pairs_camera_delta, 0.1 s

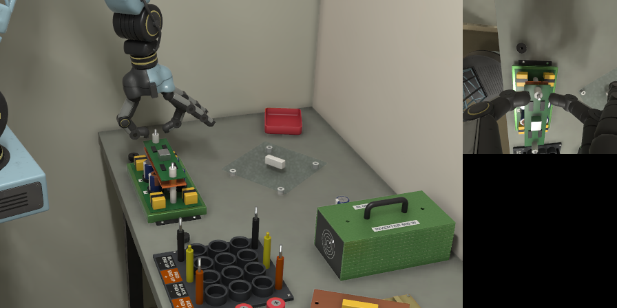R -176 -49 1808, 10 86 50, 95 -24 22, 31, tips 0 -29 158, 30 125 157, 0 26 160, -30 125 157. Base. Camera 922, 2 -88 -47

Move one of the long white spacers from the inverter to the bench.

position x=+0 y=+11 z=+6 rotation rx=+0.0 ry=+0.5 rz=+0.2 grip=-7 thumb thumb_x=+0 thumb_y=+3 thumb_z=+0 index index_x=+0 index_y=+0 index_z=+0 middle middle_x=+0 middle_y=-5 middle_z=+0 ring ring_x=+0 ring_y=+0 ring_z=+0 | base forward=+0 left=+0 turn_left=+0.0
